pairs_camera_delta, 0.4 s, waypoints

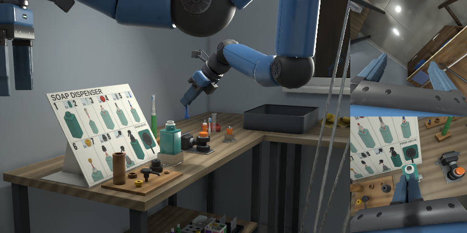R 37 -52 1392, -58 66 48, 54 -13 83, 8. L -259 -50 669, 0 99 15, 2 15 -99, 94. Base. Camera 386, 0 -99 -15

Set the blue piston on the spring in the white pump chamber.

R: position x=-30 y=-1 z=+19 grip=-8 | base forward=+0 left=+0 turn_left=+0.0
